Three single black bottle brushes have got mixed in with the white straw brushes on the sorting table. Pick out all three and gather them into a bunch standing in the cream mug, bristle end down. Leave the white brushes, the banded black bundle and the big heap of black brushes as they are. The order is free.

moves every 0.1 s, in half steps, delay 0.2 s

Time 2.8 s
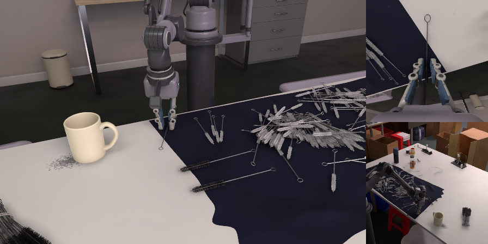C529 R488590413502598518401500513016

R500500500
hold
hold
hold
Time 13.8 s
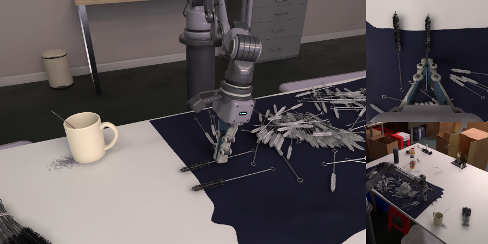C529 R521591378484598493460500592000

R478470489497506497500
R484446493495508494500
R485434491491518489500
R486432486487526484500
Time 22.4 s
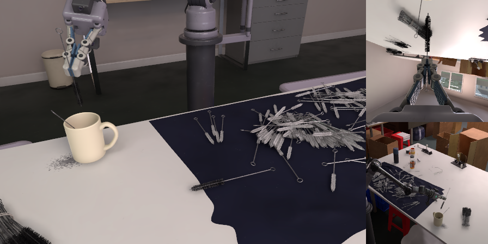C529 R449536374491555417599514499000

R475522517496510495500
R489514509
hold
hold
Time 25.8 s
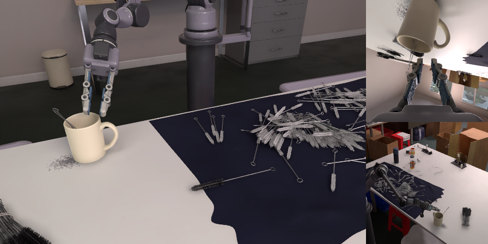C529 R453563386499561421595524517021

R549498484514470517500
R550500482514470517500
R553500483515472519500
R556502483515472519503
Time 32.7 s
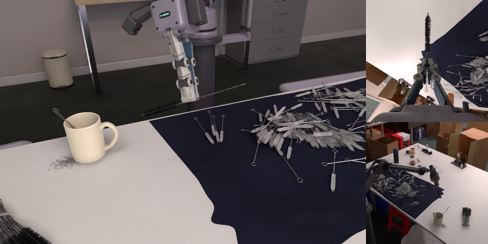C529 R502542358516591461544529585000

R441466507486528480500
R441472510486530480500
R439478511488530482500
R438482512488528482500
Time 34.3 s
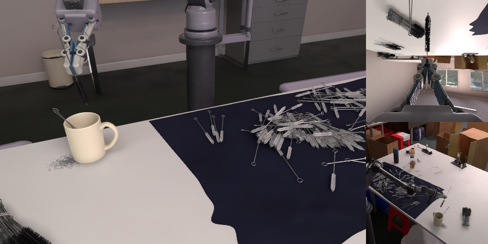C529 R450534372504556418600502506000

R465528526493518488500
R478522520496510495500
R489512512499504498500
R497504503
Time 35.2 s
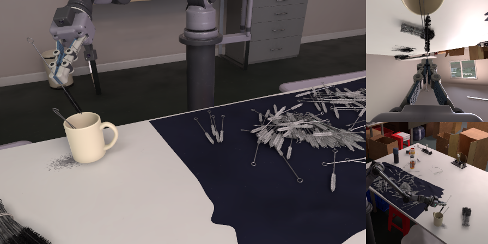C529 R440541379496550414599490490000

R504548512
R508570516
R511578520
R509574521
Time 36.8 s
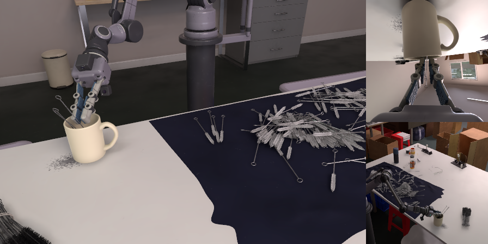C529 R444568386496550413599489489017

R500498503
R500492510
R501482523500500500515
R503460539
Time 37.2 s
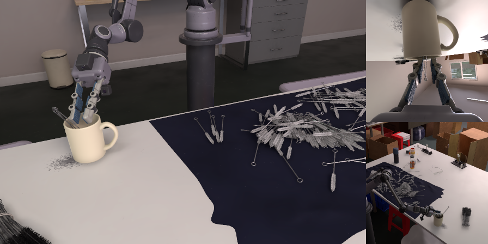C529 R444567386496550413599490489018

R504438549500500500532
R503426544
R501422533500500500516
R501438520
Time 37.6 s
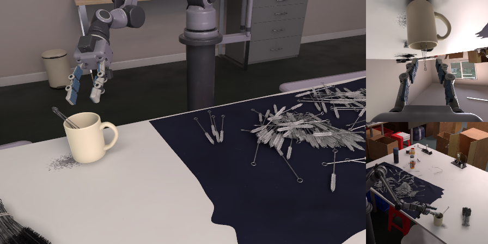C529 R444557395496550414599490489054

R500460510
R500482503
hold
hold
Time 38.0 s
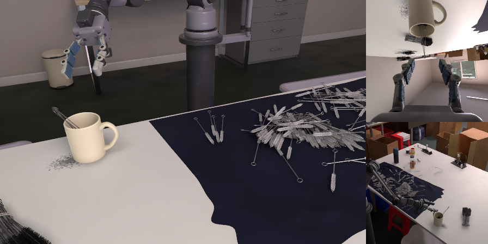C529 R444545399496550414599490489060

hold
hold
hold
hold
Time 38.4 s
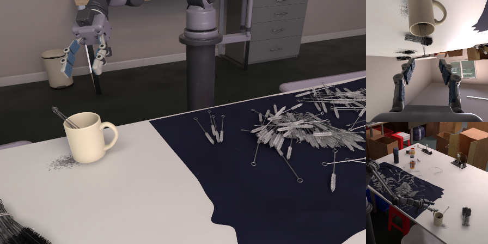C529 R444545399496550414599490489060

hold
hold
hold
hold
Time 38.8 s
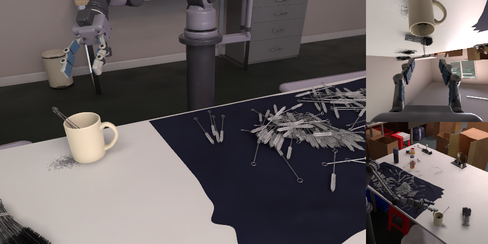C529 R444545398496550414599490489060

done
